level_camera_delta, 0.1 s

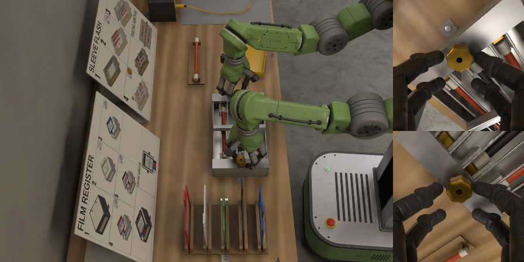R 66 1271 978, 0 100 0, -66 0 -75, 34, tips 19 -25 147, 18 25 147, -18 24 147, -18 -24 147. L 87 1272 731, 0 100 0, -74 0 67, 33, tips 18 25 147, 18 -25 147, -18 -24 146, -18 24 146. Base. Camera 1349, -4 84 54, 100 4 0

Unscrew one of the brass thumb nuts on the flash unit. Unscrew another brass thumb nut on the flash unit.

R507501505500558500501t500500500i500500500m500500500r500500501 L505500492500559500501t500500500i500500500m500500500r500500500 B500500500
